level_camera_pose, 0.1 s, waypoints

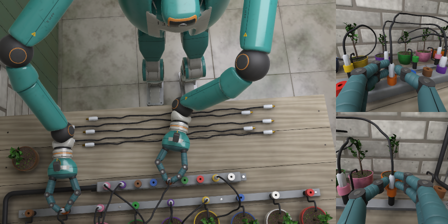R -319 1144 16, 8 1 -100, -99 -8 -8, 10, tips 0 -14 144, 12 13 146, -12 13 147. L 7 1154 107, -19 1 -98, -98 7 19, 9, tips 0 13 144, 12 -13 146, -12 -14 146. Base. Camera 1221, 0 96 27, 100 0 0
R420786254508501400401492492010t500500500i500500500m500500500 L502789277481501402402507519009t500500500i500500500m500500500 B500500500

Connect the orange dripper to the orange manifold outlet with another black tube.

R420786260507502400401492493018t500496501i500503500m500503500 L503787286481502402402508519018t500504502i500496501m500497500
